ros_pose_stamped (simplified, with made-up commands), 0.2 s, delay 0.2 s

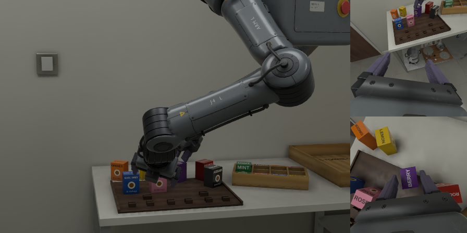R 601 -6 93, 53 12 -84, 22 -98 0, 59. L 146 357 199, 74 -37 -56, -59 -75 -30, 94. Base. Camera -947 981 568, 84 -52 -17, -53 -85 1
right_pose: {position: {x: 0.6009, y: -0.0058, z: 0.0926}, orientation: {x: -0.953, y: -0.107, z: -0.280, w: 0.033}}
right_gripper: {position: 0.0590}
left_pose: {position: {x: 0.1460, y: 0.3574, z: 0.1992}, orientation: {x: 0.808, y: -0.354, z: 0.470, w: 0.023}}
left_gripper: {position: 0.0940}
base: {forward: 0.0000, left: 0.0000, turn_left: 0.000}

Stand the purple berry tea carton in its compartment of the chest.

right_pose: {position: {x: 0.6008, y: -0.0063, z: 0.0788}, orientation: {x: -0.953, y: -0.106, z: -0.282, w: 0.035}}
right_gripper: {position: 0.0530}
left_pose: {position: {x: 0.1461, y: 0.3572, z: 0.1992}, orientation: {x: 0.808, y: -0.354, z: 0.470, w: 0.023}}
base: {forward: 0.0001, left: 0.0001, turn_left: 0.000}
